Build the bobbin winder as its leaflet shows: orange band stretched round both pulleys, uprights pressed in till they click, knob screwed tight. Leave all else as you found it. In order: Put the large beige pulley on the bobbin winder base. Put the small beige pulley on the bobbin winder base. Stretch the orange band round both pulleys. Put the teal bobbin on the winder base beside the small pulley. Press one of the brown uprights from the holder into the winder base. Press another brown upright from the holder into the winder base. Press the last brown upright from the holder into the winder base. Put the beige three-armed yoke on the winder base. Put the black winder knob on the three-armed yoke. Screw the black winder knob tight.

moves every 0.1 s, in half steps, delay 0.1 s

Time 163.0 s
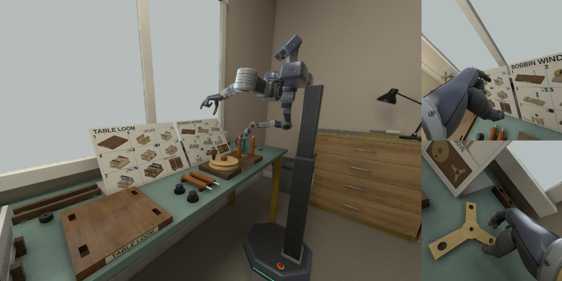C513 R576598641500600500406500534048t515516624i523578625m507578625r490540566l479539559e676539614 L495507521461591513592540495057t515502624i515404625m506456574r490460566l478461560e541471434

R502526499
R501520497t500505500i500496500m500496500
R502512499t500506500i500495500m500495500
Ri500495500m500495500
R502500499t500505500i500495500m500495500
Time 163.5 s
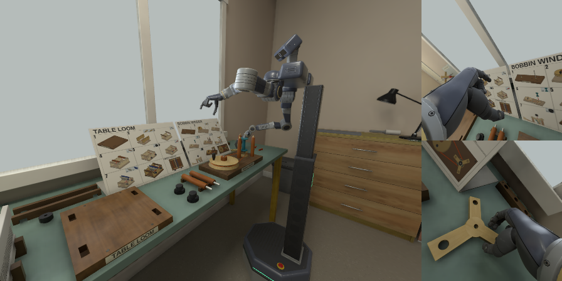C513 R576605641500600500406500534044t515518624i523576625m507576625r490540566l479539559e675540613 L495507521461591513592540495057t515502624i515404625m506456574r490460566l478461560e541471434

Rt500504500i500495500m500495500
Rt500504500i500495500m500495500
Rt500504500i500495500m500495500
Rt500499500i500497500m500499500
Rt500507498i500497499m499497498
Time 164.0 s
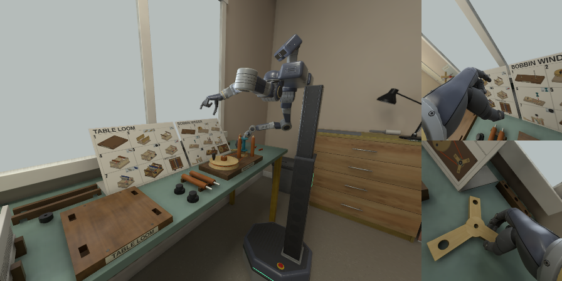C513 R576605641500600500406500534031t515524625i524569626m507569626r490540566l479539559e675540613 L495507521461591513592540495057t515502624i515404625m506456574r490460566l478461560e541471434

Rt501514496i499495498m499495497r500500497l500501498
Rt501519495i499493498m499493497l501500497
Rr500500497l501500497
Ri499492498m500492498r500500497l501500497
R502496499r500500497
